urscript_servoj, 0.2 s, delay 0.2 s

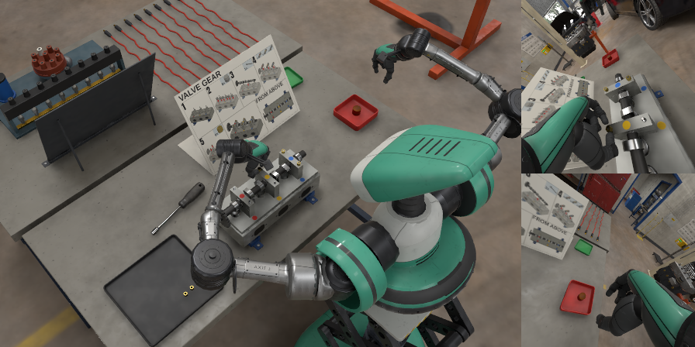R joints 111 87 -77 114 -103 86 -140, 472 -399 250, 0 0 -100, 97 -25 0, 23, tips 15 21 125, 15 73 125, 6 44 74, -10 40 66, -21 39 59. L joints 111 53 -96 104 112 -59 -24, 493 97 154, -1 1 -100, -32 95 1, 7, tips 18 -31 107, 18 -63 108, 7 -43 73, -10 -41 64, -21 -39 57. Torso joints 226. Base. Camera -263 698 1404, 47 -38 -80, -65 -76 -2
servoj([1.9416, 1.5143, -1.3363, 1.9904, -1.7959, 1.4978, -2.4420]) # right
rq_move(194) # right
set_thumb([0.015, 0.021, 0.125]) # right
set_index([0.015, 0.073, 0.125]) # right
set_middle([0.006, 0.044, 0.074]) # right
set_ring([-0.010, 0.040, 0.066]) # right
set_little([-0.021, 0.039, 0.059]) # right
servoj([1.9368, 0.9226, -1.6706, 1.8221, 1.9594, -1.0221, -0.4116]) # left
rq_move(236) # left
set_thumb([0.018, -0.031, 0.107]) # left
set_index([0.018, -0.063, 0.108]) # left
set_middle([0.007, -0.043, 0.073]) # left
set_ring([-0.010, -0.041, 0.064]) # left
set_little([-0.021, -0.039, 0.057]) # left
set_torso([0.226])
set_base([0.000, 0.000, 0.0000])

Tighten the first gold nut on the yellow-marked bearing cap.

servoj([1.9379, 1.5142, -1.3398, 1.9908, -1.7989, 1.4934, -2.4410]) # right
rq_move(195) # right
set_ring([-0.010, 0.040, 0.065]) # right
set_little([-0.021, 0.039, 0.060]) # right
servoj([2.0990, 0.9363, -1.8196, 2.0845, 1.3635, -1.0284, 0.7898]) # left
rq_move(237) # left
set_middle([0.007, -0.043, 0.074]) # left
set_ring([-0.010, -0.041, 0.066]) # left
set_little([-0.021, -0.039, 0.059]) # left
set_torso([0.227])
set_base([0.000, 0.000, 0.0003])
